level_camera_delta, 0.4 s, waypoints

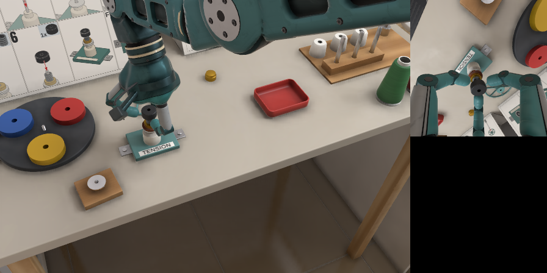R -98 573 566, -12 98 19, -53 -22 82, 34, tips 0 -25 137, 22 13 136, -22 12 136. Camera 648, 1 74 67, 100 -1 0

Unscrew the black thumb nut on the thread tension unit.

R502500501499613500501t500500500i500500500m500500500
